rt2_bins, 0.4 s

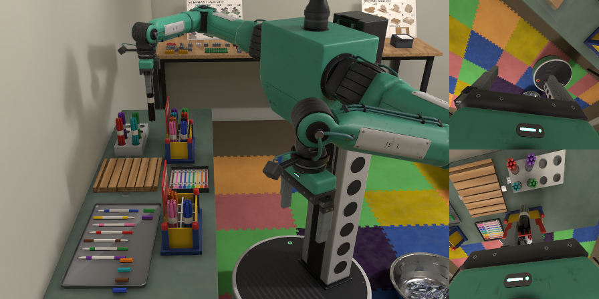R 451 -448 268, 0 -1 -100, -40 -92 1, 25. L 436 515 320, 0 0 -100, 0 -100 0, 110. Base. Camera 879 1067 850, -39 -79 -48, -90 44 0

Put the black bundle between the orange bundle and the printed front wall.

0 131 205 126 128 128 128 254 128 128 128 128 128 128 0 128 128 128
